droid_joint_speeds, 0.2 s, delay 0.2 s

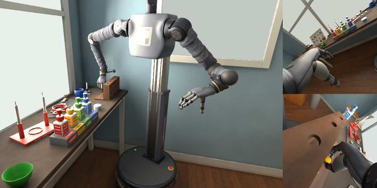R joints 15 77 -135 74 72 65 -13, 9 -521 820, 0 0 -100, 79 61 0, 20, tips 15 29 125, 24 64 126, 6 64 125, -10 40 66, -22 39 59. L joints -36 33 46 109 97 -81 -73, 290 431 1015, 18 -19 -96, -65 72 -26, 96, tips 15 12 123, 21 -106 124, 4 -106 125, -13 -107 122, -28 -104 102. Torso joints 874. Base. Camera 1079 714 1362, -76 -56 -33, -61 79 4

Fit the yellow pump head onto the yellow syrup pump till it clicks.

[-0.02, 0.33, 0.20, 0.31, -0.25, -0.14, -0.03, 0.97, -0.002, 0.006, -0.001, -0.002, -0.021, -0.006, 0.002, -0.019, -0.004, 0.000, 0.000, -0.008, 0.003, 0.003, -0.007, 0.00, 0.00, 0.01, 0.00, 0.01, 0.00, 0.00, 0.00, 0.000, 0.000, 0.000, 0.000, 0.000, 0.000, 0.000, 0.000, 0.000, 0.000, 0.000, 0.000, 0.000, 0.000, 0.000, -0.003, 0.000, 0.000, 0.00]
